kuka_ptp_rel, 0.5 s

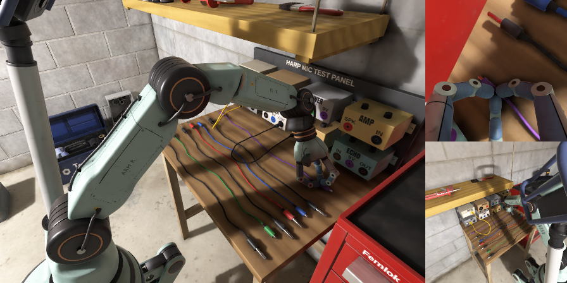R joints 6 27 77 -34 61 -84, 591 -182 5, 3 -51 -86, -7 86 -51, 6, tips 0 -13 130, 9 4 132, -10 4 132. Torso joints 8. Base. Camera 96 -428 535, 40 70 -60, 84 -53 -6

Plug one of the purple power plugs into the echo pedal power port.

PTP_REL {A1 0.58, A2 -3.06, A3 0.66, A4 0.21, A5 0.61, A6 -3.96}
GRIP(0.0)
SET_thumb({thumb_x 0.0, thumb_y 4.1, thumb_z -1.7})
SET_index({index_x -1.8, index_y -2.1, index_z -1.8})
SET_middle({middle_x 3.1, middle_y -1.7, middle_z -1.6})
